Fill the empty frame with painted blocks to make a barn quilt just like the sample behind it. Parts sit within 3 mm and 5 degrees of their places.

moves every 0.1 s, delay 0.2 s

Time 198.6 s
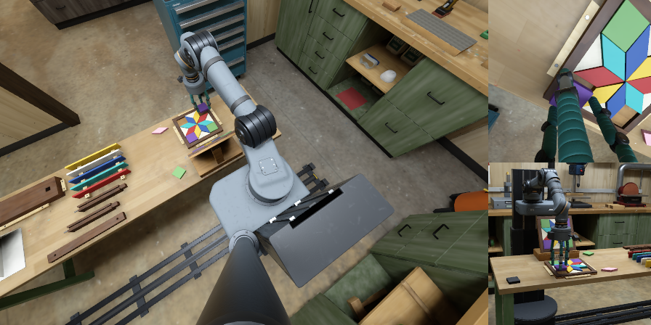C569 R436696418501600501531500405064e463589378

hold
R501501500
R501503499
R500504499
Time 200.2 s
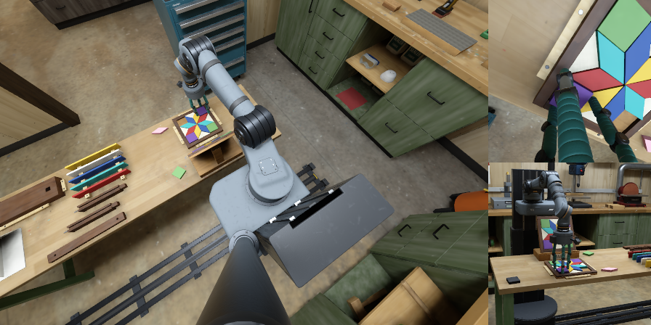C569 R435701416500600500531500405064e462592378

hold
hold
R500500500500500500510
R500500500500500500508
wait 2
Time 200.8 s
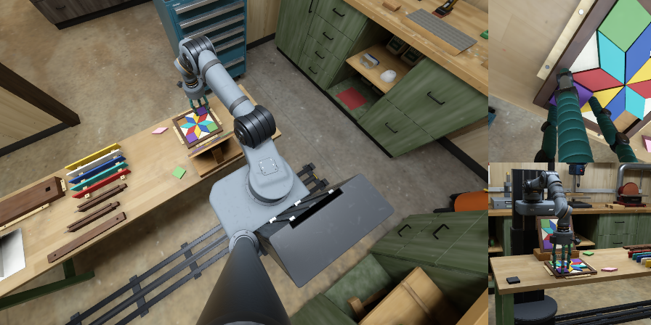C569 R434701416500600500531500405069e462592378

hold
hold
R500494500
R499489499500500500506
R490488492
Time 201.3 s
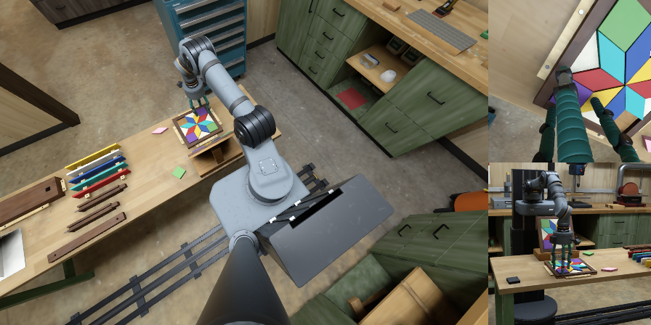C569 R434700416500600500531500405072e462591378

R479490484
R467494472
R459496463499501500500
R459498457
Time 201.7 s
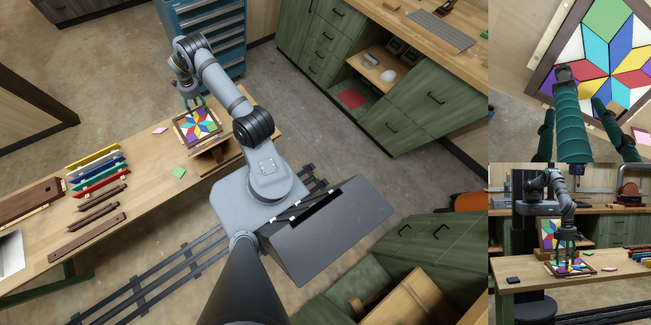C569 R426696409500600500531500405078e456587373

R463500454
R467500452
R471500448
R477500445500501500500e484490468
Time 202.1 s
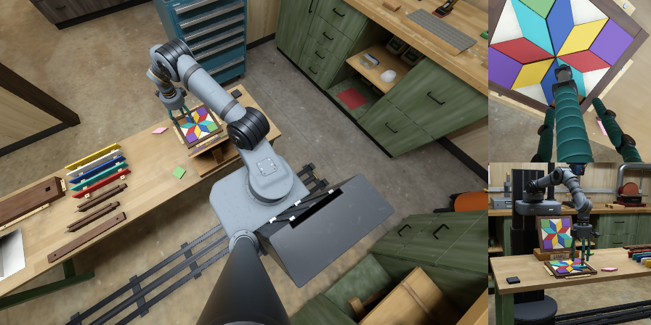C569 R409696389500600500530500405078e444585361

R483500444
R491499443
R496500442
R503500441
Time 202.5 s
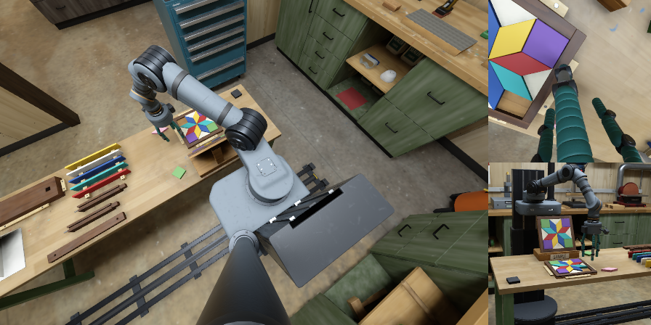C569 R401696364500600500529500404078e437580346

R508500441
R513500442
R517501445499501499500
R518506453
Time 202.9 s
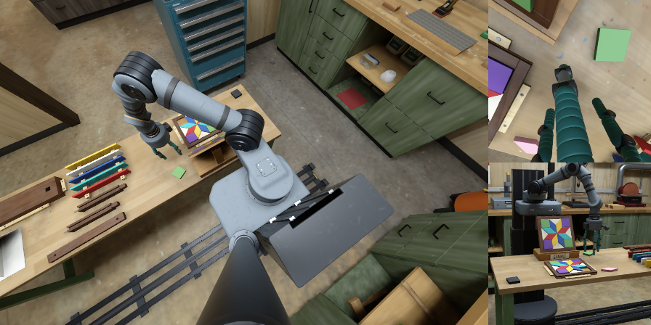C569 R403696338499600500529501404078e435573331

R517510463
R511512477
R506511488
R502507496
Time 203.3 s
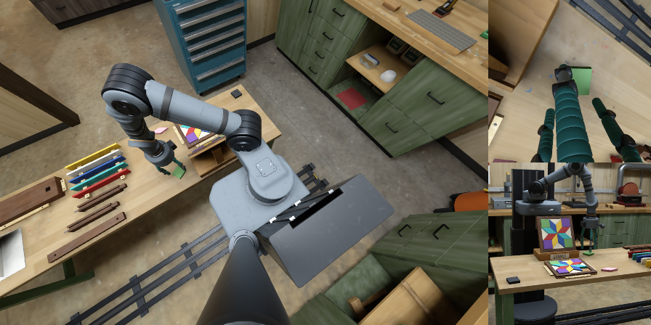C569 R410699321500600500528500404078e434572320

R500502499500500500500
hold
R500500500
R500501501
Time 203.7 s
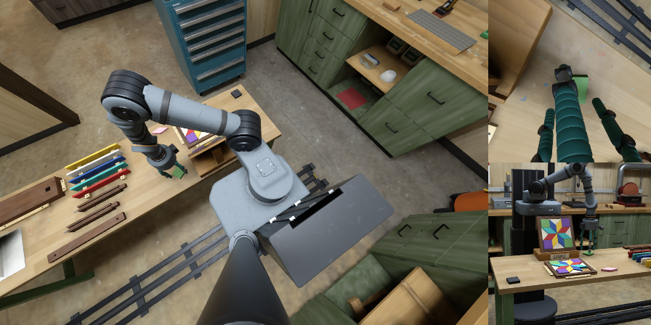C569 R410701320500600500528500404078e433574319

R498504502
R497507502
R498508501
R499507500
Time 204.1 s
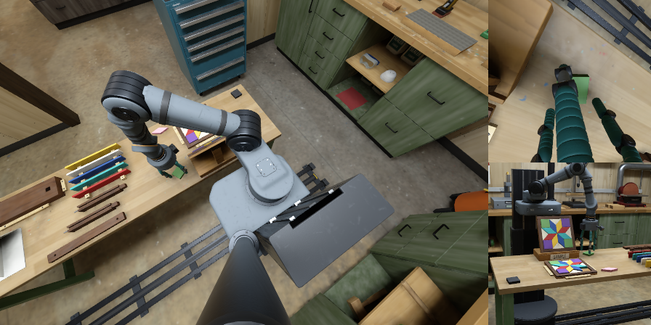C569 R410703320500600500528500404078e432575319

R500504500
hold
R500500500
R500500500500499500480
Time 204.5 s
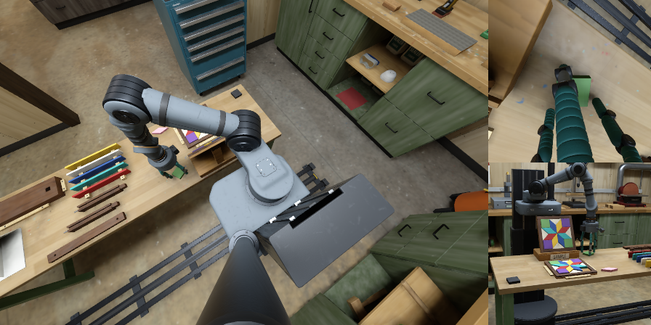C569 R410705321500600500528500404078e432577319

hold
hold
hold
hold
hold
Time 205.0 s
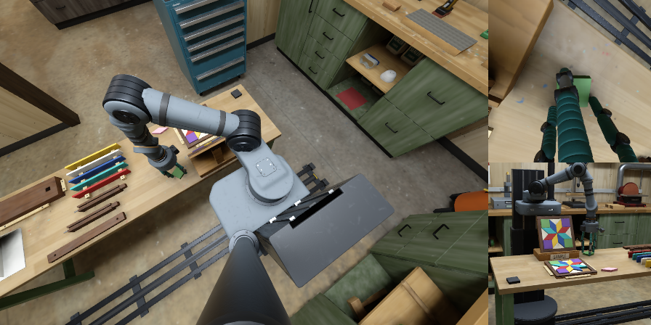C569 R410705321500600500529500404064e432577319

R500500500500501500492
hold
hold
hold
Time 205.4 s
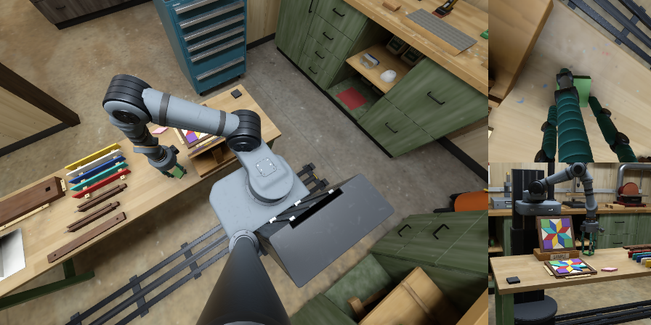C569 R410705321500600500528500404064e432577319

hold
R500492499
R499484501500499500500
R498480508500494500500
R495480518500489500500
